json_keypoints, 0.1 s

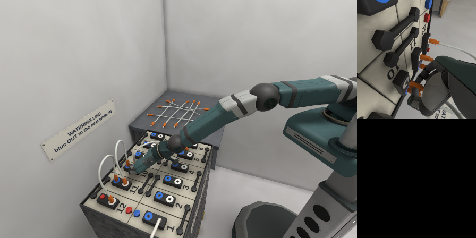R 311 799 901, 71 43 -55, -55 83 -6, 2, tips 17 34 106, 19 56 108, 6 45 62. Base. Camera -252 784 1479, 79 -28 -54, -34 -94 -1
{"arm": {"points": [225.3, 746.6, 967.1, 317.0, 789.6, 901.7, 304.8, 807.9, 900.4], "thumb": [17.1, 33.9, 106.3], "index": [18.5, 56.3, 107.9], "middle": [6.4, 45.4, 62.1]}, "base": [0.0, 0.0, 0.000]}

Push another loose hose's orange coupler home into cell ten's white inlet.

{"arm": {"points": [225.2, 744.5, 958.8, 316.4, 788.2, 893.4, 305.3, 804.7, 892.1], "thumb": [20.8, 57.9, 91.0], "index": [24.7, 31.7, 87.4], "middle": [6.5, 45.4, 62.2]}}
